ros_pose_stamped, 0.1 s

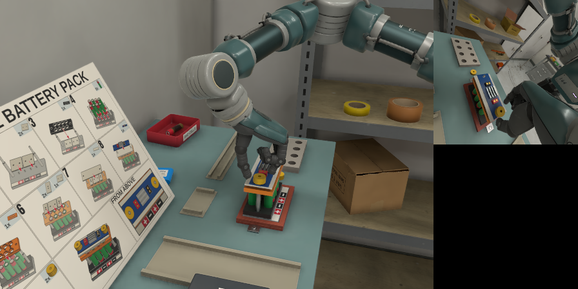R 450 -39 114, 0 -1 -100, -79 -62 0, 21, tips 16 22 124, 15 72 125, 6 44 74, -10 41 66, -21 39 59. Base. Camera 289 666 517, 30 -85 -44, -94 -33 0
pose: {position: {x: 0.4501, y: -0.0394, z: 0.1143}, orientation: {x: 0.900, y: -0.437, z: 0.002, w: 0.002}}
gripper: {position: 0.0205}
thumb: {thumb_x: 0.0155, thumb_y: 0.0221, thumb_z: 0.1242}
index: {index_x: 0.0152, index_y: 0.0716, index_z: 0.1253}
middle: {middle_x: 0.0065, middle_y: 0.0437, middle_z: 0.0739}
ring: {ring_x: -0.0099, ring_y: 0.0407, ring_z: 0.0659}
little: {little_x: -0.0211, little_y: 0.0391, little_z: 0.0594}
base: {forward: 0.0000, left: 0.0000, turn_left: 0.000}

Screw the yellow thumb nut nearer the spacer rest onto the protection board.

pose: {position: {x: 0.4501, y: -0.0406, z: 0.1143}, orientation: {x: 0.950, y: -0.313, z: 0.002, w: 0.005}}
gripper: {position: 0.0206}
thumb: {thumb_x: 0.0158, thumb_y: 0.0227, thumb_z: 0.1242}
index: {index_x: 0.0152, index_y: 0.0707, index_z: 0.1253}
middle: {middle_x: 0.0064, middle_y: 0.0438, middle_z: 0.0741}
ring: {ring_x: -0.0099, ring_y: 0.0407, ring_z: 0.0654}
little: {little_x: -0.0213, little_y: 0.0396, little_z: 0.0590}
base: {forward: 0.0000, left: -0.0001, turn_left: 0.000}
